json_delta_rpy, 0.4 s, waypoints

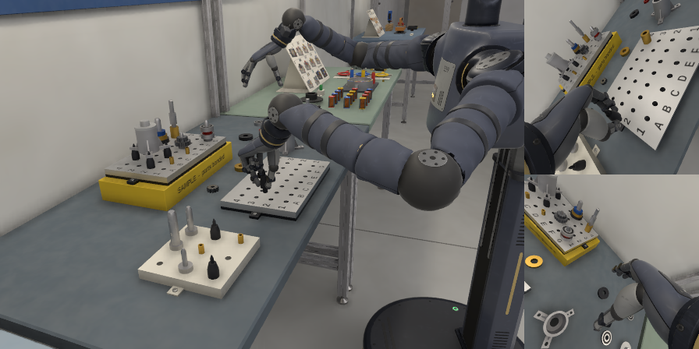R 611 -300 221, 0 0 -100, 100 0 0, 96, tips 15 -12 123, 21 106 124, 4 106 125, -13 107 122, -28 104 102. L 550 198 88, 0 0 -100, -70 71 0, 13, tips 16 -34 123, 23 -63 125, 5 -60 124, -10 -43 56, -22 -42 51. Base. Camera 425 1098 504, 13 -91 -40, -99 -12 -4

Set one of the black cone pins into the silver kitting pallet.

{"right": {"position": {"x": 0.1, "y": 0.3, "z": 0.4}, "thumb": {"thumb_x": -0.1, "thumb_y": 0.1, "thumb_z": 0.0}, "index": {"index_x": 0.0, "index_y": -0.1, "index_z": 0.0}, "middle": {"middle_x": 0.0, "middle_y": -0.1, "middle_z": 0.0}, "ring": {"ring_x": 0.0, "ring_y": -0.1, "ring_z": 0.0}, "little": {"little_x": 0.0, "little_y": -0.1, "little_z": 0.1}}, "left": {"position": {"x": -8.7, "y": -33.6, "z": -24.1}, "rotation": {"roll": 0.0, "pitch": -0.3, "yaw": 0.6}, "grip": 0.00, "thumb": {"thumb_x": 2.0, "thumb_y": -19.2, "thumb_z": -7.3}, "index": {"index_x": -1.0, "index_y": 11.5, "index_z": -3.7}, "middle": {"middle_x": 0.3, "middle_y": 7.0, "middle_z": -3.3}, "ring": {"ring_x": -0.2, "ring_y": -0.2, "ring_z": -0.2}, "little": {"little_x": 0.6, "little_y": 0.4, "little_z": 0.3}}}
